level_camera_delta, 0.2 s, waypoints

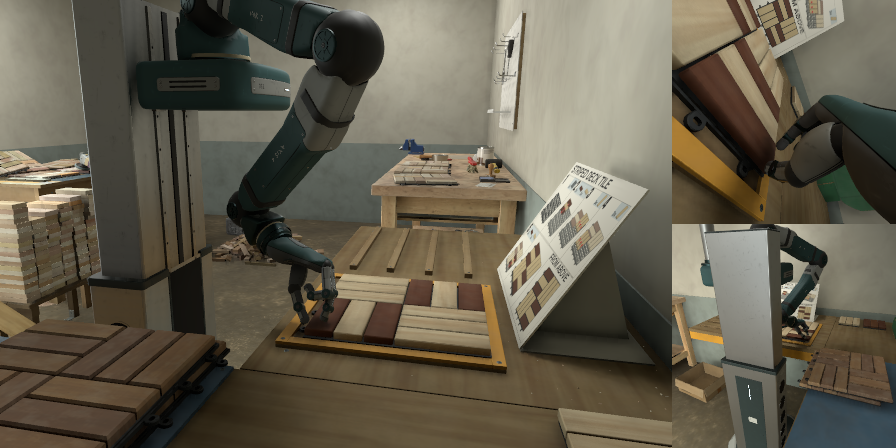R -35 321 750, 8 86 -51, 91 -26 -31, 10, tips 15 29 124, 15 64 125, 6 44 74. Base. Camera 366, 0 22 98, 100 0 0

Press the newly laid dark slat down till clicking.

R503494504503499502501t500500500i500500500m500500500 B500500500
